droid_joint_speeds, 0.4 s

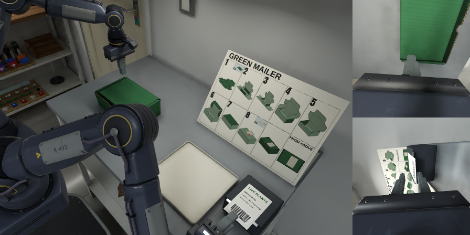R joints 39 51 -57 95 123 98 -51, 388 -630 92, 98 -5 -19, -19 1 -98, 30. L joints -13 50 12 66 -29 74 -57, 568 57 137, 0 0 -100, -100 -1 0, 0. Torso joints 472. Base. Camera 89 -736 711, 52 52 -68, 71 -70 1

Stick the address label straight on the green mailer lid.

[0.06, 0.16, 0.23, -0.15, 0.25, 0.01, -0.07, 0.73, 0.00, 0.00, 0.00, 0.00, 0.00, 0.00, 0.00, 1.00, 0.000, 0.000, 0.000, 0.000]
